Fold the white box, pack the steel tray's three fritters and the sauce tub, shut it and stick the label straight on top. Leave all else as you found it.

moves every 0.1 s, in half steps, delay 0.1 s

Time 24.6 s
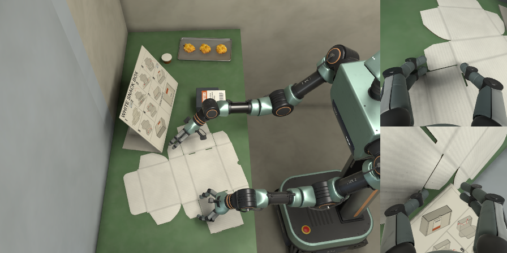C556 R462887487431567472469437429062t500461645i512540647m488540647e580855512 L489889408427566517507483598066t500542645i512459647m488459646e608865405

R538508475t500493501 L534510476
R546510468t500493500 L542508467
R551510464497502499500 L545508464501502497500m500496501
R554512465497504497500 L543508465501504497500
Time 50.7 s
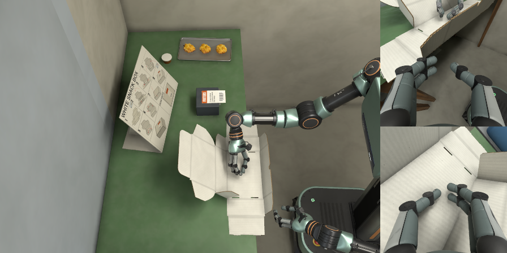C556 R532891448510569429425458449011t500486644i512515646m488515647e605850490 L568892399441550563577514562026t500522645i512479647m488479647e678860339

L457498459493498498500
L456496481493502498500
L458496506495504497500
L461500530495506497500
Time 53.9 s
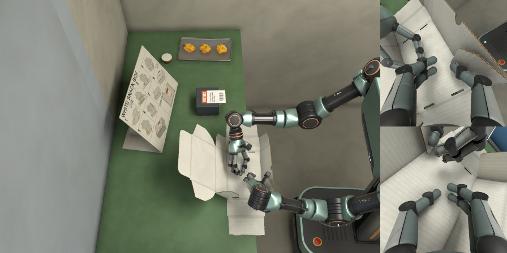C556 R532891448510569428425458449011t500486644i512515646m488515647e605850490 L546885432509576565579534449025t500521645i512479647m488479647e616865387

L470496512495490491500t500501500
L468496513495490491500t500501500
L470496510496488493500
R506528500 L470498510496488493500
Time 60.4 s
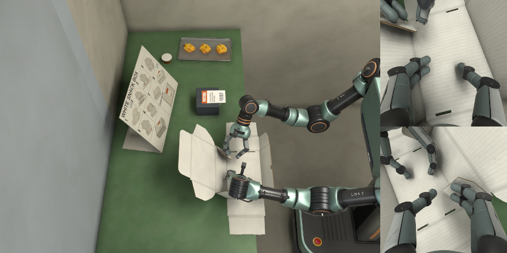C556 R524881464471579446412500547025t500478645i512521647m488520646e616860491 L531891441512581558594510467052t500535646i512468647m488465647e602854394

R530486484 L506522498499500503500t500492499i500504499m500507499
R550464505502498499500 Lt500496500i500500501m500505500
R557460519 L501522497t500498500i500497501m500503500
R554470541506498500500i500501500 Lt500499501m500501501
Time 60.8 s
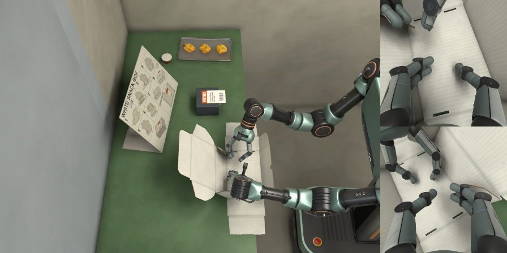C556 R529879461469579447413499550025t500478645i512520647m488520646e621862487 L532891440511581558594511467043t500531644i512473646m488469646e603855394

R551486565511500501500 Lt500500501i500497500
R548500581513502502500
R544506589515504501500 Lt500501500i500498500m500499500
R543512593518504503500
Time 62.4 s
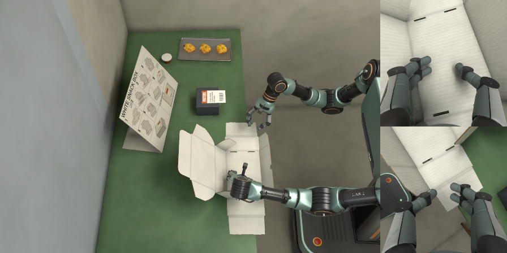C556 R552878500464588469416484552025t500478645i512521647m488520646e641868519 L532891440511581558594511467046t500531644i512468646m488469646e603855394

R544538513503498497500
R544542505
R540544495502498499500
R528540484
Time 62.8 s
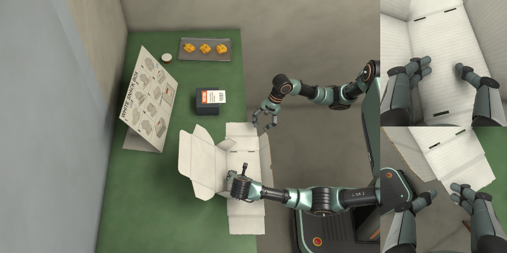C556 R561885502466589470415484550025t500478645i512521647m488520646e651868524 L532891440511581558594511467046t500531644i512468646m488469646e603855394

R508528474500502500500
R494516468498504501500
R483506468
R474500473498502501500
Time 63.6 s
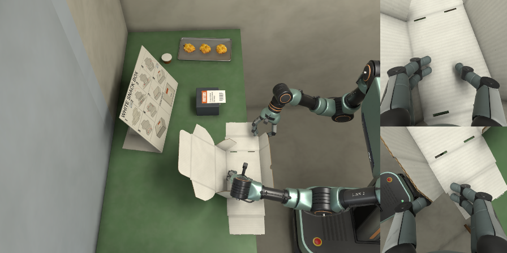C556 R557889493464588469416484551025t500478645i512521647m488520646e650872510 L532891440511581558594511467046t500531644i512468646m488469646e603855394

R447480480497484505500
R449482468497476505500
R458484461496470506500
R469488458496466508500t500501500
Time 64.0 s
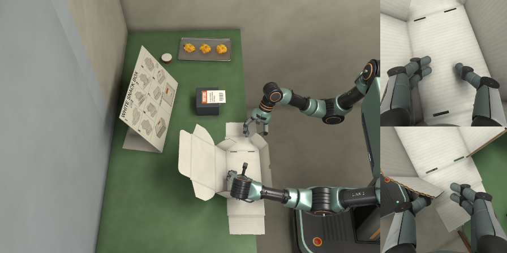C556 R547884489466587463410482540026t500478645i512521647m488520646e637870506 L532891440511581558594511467046t500531644i512468646m488469646e603855394

R480490460497464509500
R487494460497462509500
R493496460494462508500
R498498461494464508500t500501501
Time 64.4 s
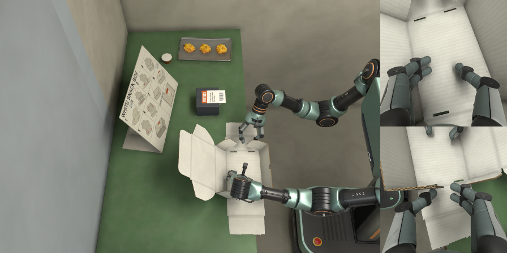C556 R542882481472584453404477516025t500478645i512521647m488520646e630867502 L532891440511581558594511467046t500531644i512468646m488469646e603855394

R501500464497466509500
R504504463497464509500
R508506461495464510500
R511508463495464510500
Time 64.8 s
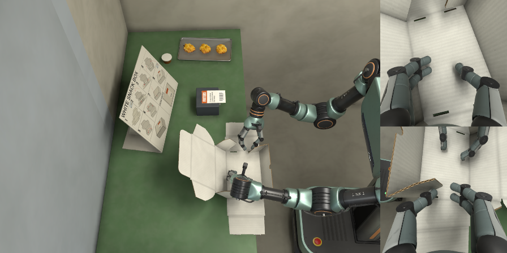C556 R543881472480581444405471491024t500479646i512521647m488520646e626866499 L532891440511581558594511467046t500531644i512468646m488469646e603855394

R516512465495464510500
R521514468492464509500t500499499
R526514470492464509500
R527514474492468507500
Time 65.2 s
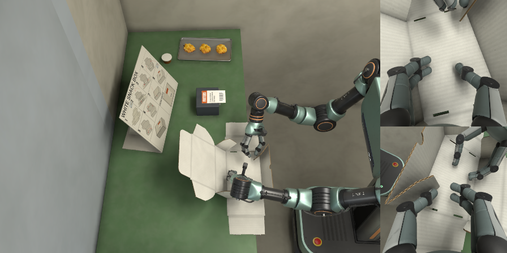C556 R546883465490577437413463468024t500480646i512521647m488520646e626866496 L532891440511581558594511467046t500531644i512468646m488469646e603855394

R516510486495482504500t500498500
R501500496
R473480502492508501500
R453460503484516501500
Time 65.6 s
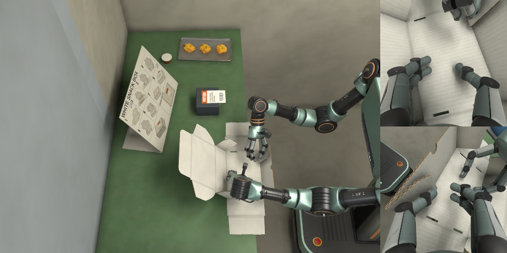C556 R550884461497574433420458457025t500479645i512521647m488520646e626866494 L532891440511581558594511467046t500531644i512468646m488469646e603855394

R447440507479520501500t500499501
R453428511477522499500
R473436521476524497500t500501500
R493448530473524496500
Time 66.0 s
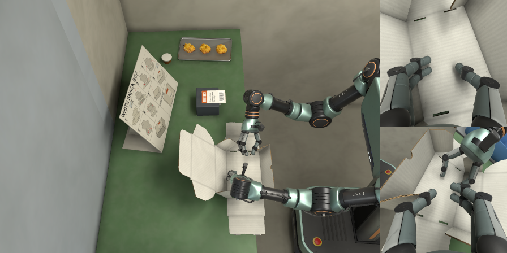C556 R540872463488564424415453474026t500477646i512521647m488520646e621863500 L532891440511581558594511467046t500531644i512468646m488469646e603855394

R513468538473524494500
R523482543470524493500
R528492546470526493500
R528498547472526492500
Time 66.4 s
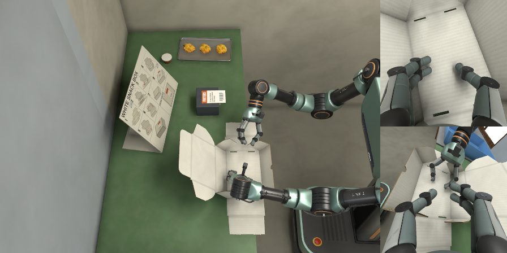C556 R541863470476549417411454499025t500478645i512521647m488520646e628865513 L532891440511581558594511467046t500531644i512468646m488469646e603855394

R531506549472524492500
R533512548472526492500
R533520544472526492500
R532526540472526492500
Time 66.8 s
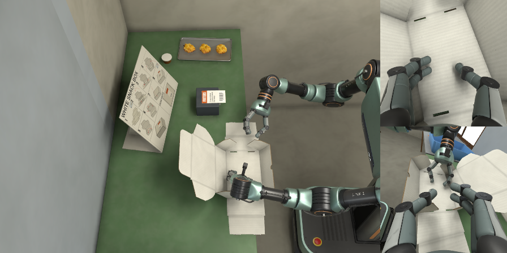C556 R547863481461534414411462525025t500478645i512521647m488520646e646866528 L532891440511581558594511467046t500531644i512468646m488469646e603855394

R531534536474526492500
R532540534474528492500
R531546530476530491500
R529550524476530491500
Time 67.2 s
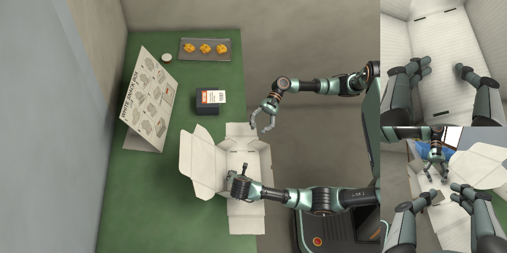C556 R553867488449522417415473545025t500478645i512521647m488520646e664863537 L532891440511581558594511467046t500531644i512468646m488469646e603855394

R530552520476530491500
R527554518478530490500
R526554515479530492500
R525554511479530492500
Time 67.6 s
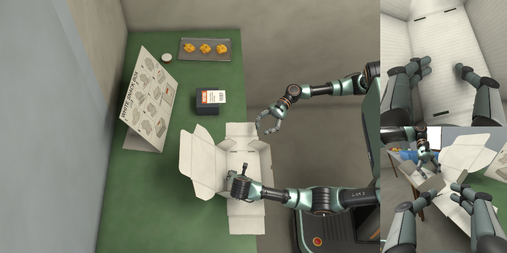C556 R560878494430511429428490569025t500478645i512521647m488520646e679861537 L532891440511581558594511467046t500531644i512468646m488469646e603855394

R521556508480530490500
R516554503480530490500
R511556496480532490500
R505556490480530490500
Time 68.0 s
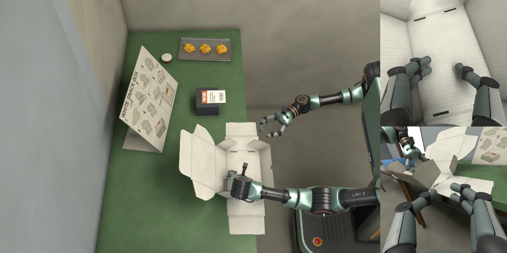C556 R565889496417506445445506584025t500478645i512521647m488520646e689863527 L532891440511581558594511467046t500531644i512468646m488469646e603855394

R496554482480528492500
R489544478483524493500
R491528484
hold
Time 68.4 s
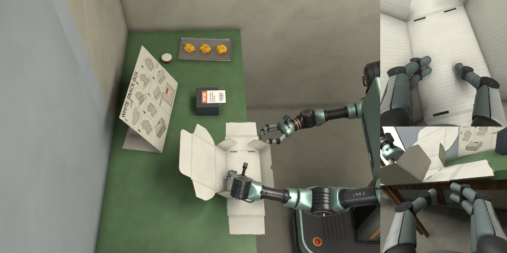C556 R564900494407505463465522591025t500478645i512521647m488520646e692868510 L532891440511581558594511467046t500531644i512468646m488468646e603855394

hold
hold
hold
hold
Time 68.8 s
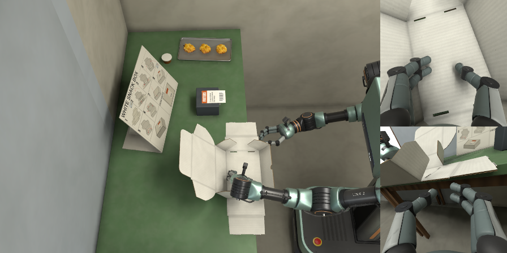C556 R564901493407505464466523591025t500478645i512521647m488520646e691868509 L532891440511581558594511467046t500531644i512468646m488468646e603855394

R497504499
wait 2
R494504500
R476504491497502499500
R456504481497504499500
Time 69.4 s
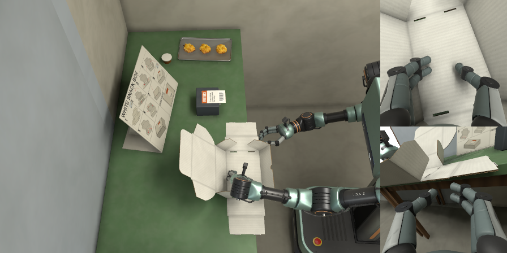C556 R564901493407505464466523591025t500478645i512521647m488520646e691868509 L532891440511581558594511467046t500531644i512468646m488468646e603855394

R449500479500504500500
R454496482507504502500
R472490490521504506500
R489484497530504509500
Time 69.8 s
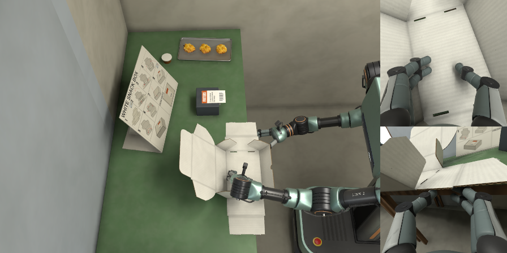C556 R553900489406505467468520593025t500478645i512521647m488520646e683872502 L532891440511581558594511467046t500531644i512468646m488468646e603855394

R496482501537502511500
R498484501537502511500
R496484501535504511500i500499500
R495484497535504511500
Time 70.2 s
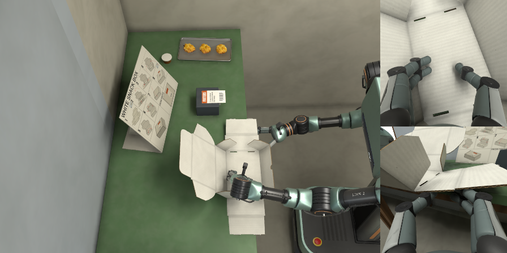C556 R553897489405506470470493595025t500478645i512521647m488520646e684871501 L532891440511581558594511467046t500531644i512468646m488468646e603855394

R495484497536502513500
R494486496536502513500
R492484494536502513500
R490482495535502511500
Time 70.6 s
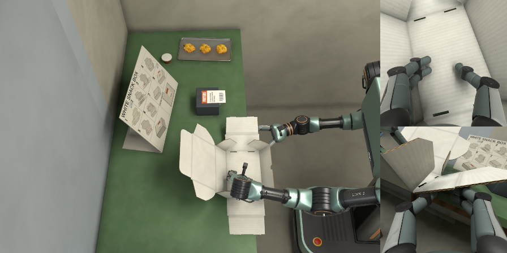C556 R552893489404504473473469591024t500478645i512520646m488520646e685871498 L532891440511581558594511467046t500531644i512468646m488468646e603855394

R488474502529502511500
R485464505520502510500
R482454497509502510500i500502500
R479448486501502508500
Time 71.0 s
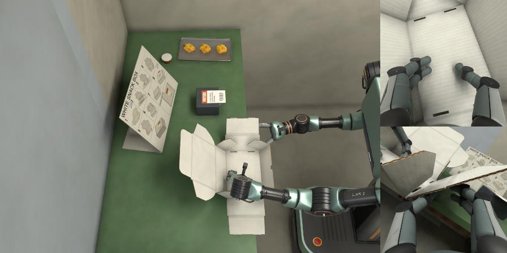C556 R549886489403501476479447582024t500478645i512520646m488520646e684872497 L532891440511581558594511467046t500531644i512468646m488468646e603855394

R477454470497502505500i500501500
R479468461496500501500
R486484471
R496498489t500499500
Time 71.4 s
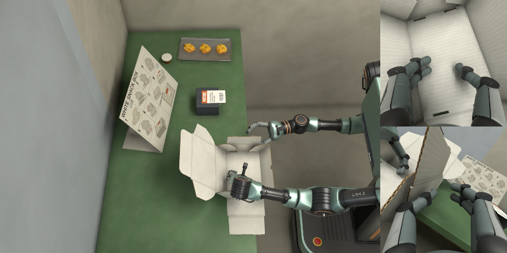C556 R545877484403498476481446582024t500479645i512521646m488520646e681872491 L532891440511581558594511467046t500531644i512468646m488468646e603855394

R515514512499502496500
R533524529500502494500
R547526533501500491500
R553520527504498492500
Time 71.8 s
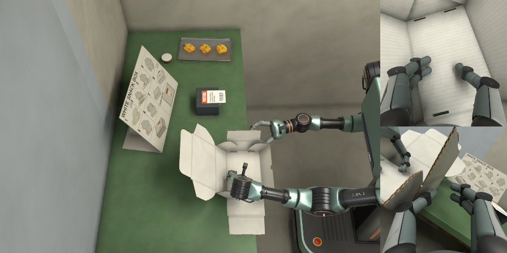C556 R550879487403500476480447582025t500479645i512521646m488520646e684872493 L532891440511581558594511467046t500531644i512468646m488468646e603855394

R557510519504494492500t500499500
R556498511504492492500
R546484499506486494500t500499500
R534474489511478494500
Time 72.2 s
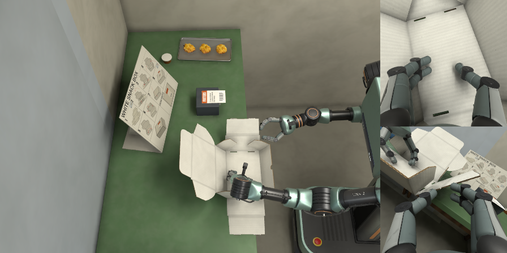C556 R562880491404507472473445579025t500478645i512521646m488520646e695867504 L532891440511581558594511467046t500531644i512468646m488468646e603855394

R518466477513470494500t500501500
R503464472512468492500t500501500
R491468465515466489500
R483474461517466488500t500498500i500502500m500502500 L501518497500498500500
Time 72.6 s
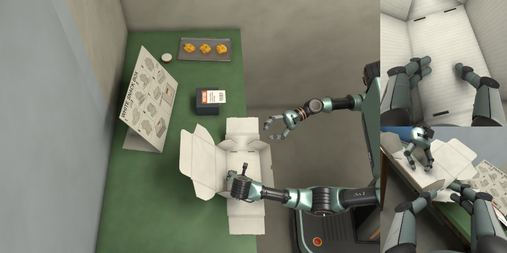C556 R566874486412513455457441568025t500478645i512521646m488520646e696864517 L532891440511581558594511467046t500531644i512468646m488468646e603855394

R475480462516470486500 L501500497506498498500
R472488465514474485500i500501500 L501482496511496496500
R472494467514476485500 L497470491518496496500t500502501i500499501m500499501
R475496468514476485500 L494468483522494495500t500504500i500497500m500497500
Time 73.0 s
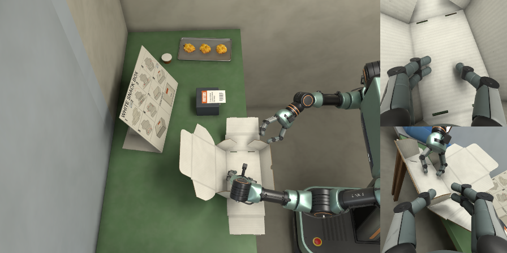C556 R560869477427530438436440547029t500477645i512522646m488522646e683868520 L532889440512577562595510469048t500533645i512468646m488468646e603856393

R473502469516476484500 L494474481523494494500t500506500i500494500m500494500
R468508468516478484500 L492480482523494494500t500504500i500496500m500496500
R466512467517478482500 L492480482521494493500t500506500i500494500m500494500
R464514468518476479500t500497500i500503500m500503500 L494480481521494493500t500504500i500496500m500496500
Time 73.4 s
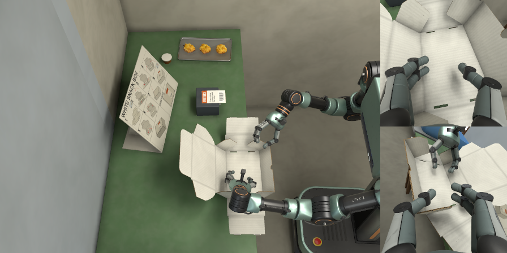C556 R554870470442544432423444529029t500476645i512522646m488522646e665873512 L530883437512565575596511475058t500538645i512463647m488463646e602856385

R464518468520476477500 L494480481523494494500t500506500i500494500m500494500
R461524466519476475500 L494480481523494492500t500504500i500496500m500496500
R461528466519476475500 L494480481523494492500t500506500i500494500m500494500
R462530468519476475500 L494480481523492494500t500503500i500496500m500496500
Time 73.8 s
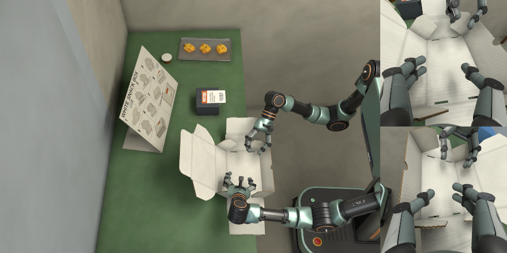C556 R546875463464562430411456507034t500474645i512525646m488525646e643872499 L528878433511552584598509481070t500544645i512457647m488457646e601856379

R463532470519476475500 L494484481523492492500t500506500i500494500m500494500
R463536472519476475500 L494484481523494492500t500504500i500496500m500496500
R467540477518478477500 L494486481521494493500t500506500i500494500m500494500
R472542480515482480500 L496486482521492493500t500503500i500497500m500497500
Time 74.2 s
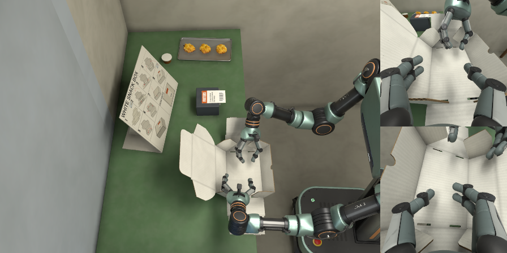C556 R540881458486574435405472488035t500473645i512525646m488525646e623864490 L526874429509539592599507487080t500549645i512452647m488452647e600855373

R480542484512484485500 L496488482523492492500t500506500i500494500m500494500
R487540487509488489500 L496488482523494494500t500503500i500497500m500497500
R494538494506492492500 L497494484520494496500t500506500i500494500m500494500
R497534499 L498500488517494494500t500502500i500497500m500498500
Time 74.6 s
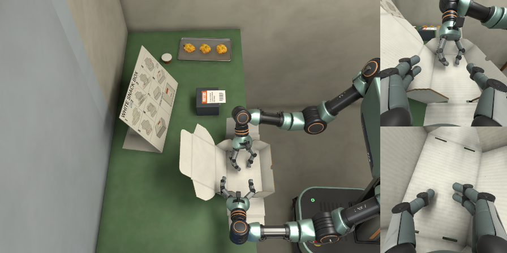C556 R535890454503580441405485474035t500473645i512525646m488525646e612856487 L525871426506523597600503493091t500555645i512447647m488446647e601856369

R501528502502498499500 L500512494511496494500t500506500i500494500m500494500
Rt500499501 L502522499505498496500t500502500i500497500m500497500
Rt500502500i500497499m500497500 L509520501503498495500t500506500i500494500m500493500
Rt500506499i500494499m500494499 L520512502t500503500i500497500m500497500
